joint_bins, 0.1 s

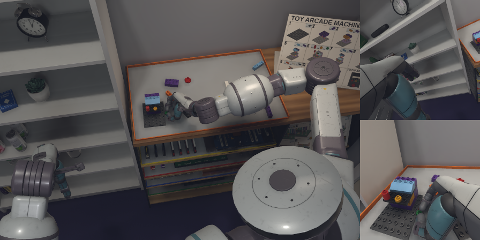R joints 133 41 -105 120 38 -61 130, 769 6 10, 23 53 -82, 93 -36 3, 0, tips 24 43 133, 27 72 136, 9 54 83. L joints 52 91 22 121 91 -90 31, 561 473 274, 0 0 -100, -100 0 0, 119, tips 21 14 152, 30 -130 154, 6 -130 154. Torso joints 272. Camera 28 340 1183, 49 -26 -83, -47 -88 0

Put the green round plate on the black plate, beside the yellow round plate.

130 128 129 129 131 125 126 0 128 128 128 128 128 128 128 128 128 128 128 128 128 128 128 128 255 128 128 128 128 128 128 128 128 128 128
